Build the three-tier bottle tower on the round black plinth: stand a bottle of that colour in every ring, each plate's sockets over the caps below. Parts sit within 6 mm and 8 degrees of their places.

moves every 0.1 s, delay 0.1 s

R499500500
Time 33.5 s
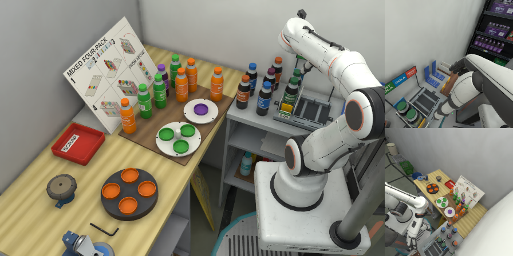C548 R617701499516590541598492480136t521485675i530648677m506649678r482650673l460647646e590627375

hold
Ri501500500m501500500r500485502l500497502
Ri503500500m502500500r501441491l502469509
Ri503500500m503500500r502416458l509424494
Rr503430424l510414454
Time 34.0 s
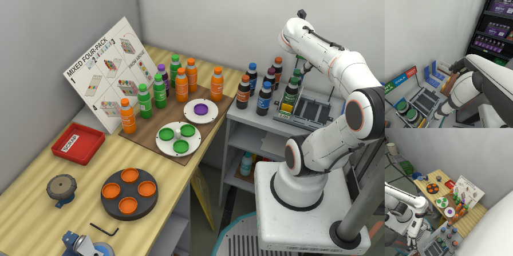C548 R617701499515590541598492480136t521485675i532648677m508649678r483588661l464609655e590627375

Rr502469435l506446436
Rr501494470l501486452
Ri501500500r501500497l500501478
Ri501498501r501500496l501501493
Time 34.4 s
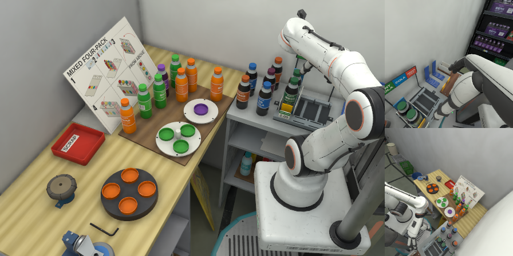C548 R617701499515590541598492480136t521484675i533648677m509649678r485556599l469555590e590627376

R499500501499499500500t500506501i500491501m500494500l501501495
R497499503499497500500t500511502i500486501m500488500
R493499506497494500500t500512501i500488500m500488500
R489498509495490501500t500513500i500490499m500488500
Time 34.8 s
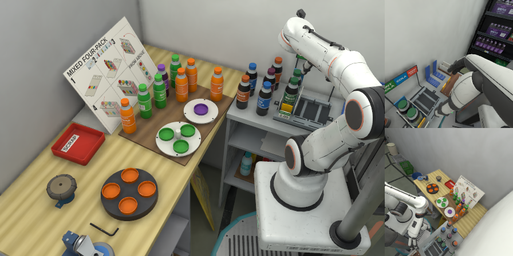C548 R616701500514591540598492485120t521495677i534634678m509638678r486557594l470556585e590627376

R486498513494486501500t500510500i500489500m500488500
R484497515494484501500t500511500i500488500m500488500
R482497515493483501500t500512500i500487500m500488500
R482496515493483501500t500510500i500488500m500488500
